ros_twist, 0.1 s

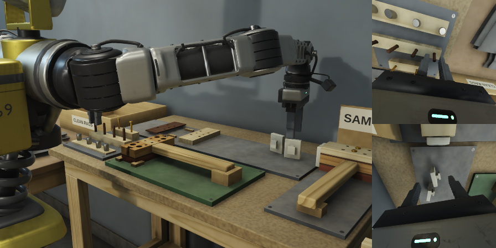R 598 -311 948, 0 0 -100, -98 -22 0, 69. L 358 274 929, 0 0 -100, 0 100 0, 24. Base. Camera -302 -725 1220, 72 65 -26, 67 -75 -1

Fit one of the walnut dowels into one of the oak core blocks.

right_twist: {linear: {x: 0.000, y: 0.000, z: 0.000}, angular: {x: 0.00, y: 0.00, z: 0.00}}
right_gripper: {position: 0.069}
left_twist: {linear: {x: 0.000, y: 0.000, z: 0.000}, angular: {x: 0.00, y: 0.00, z: 0.00}}
left_gripper: {position: 0.024}
cmd_vel: {linear: {x: 0.000, y: 0.000}, angular: {z: 0.00}}
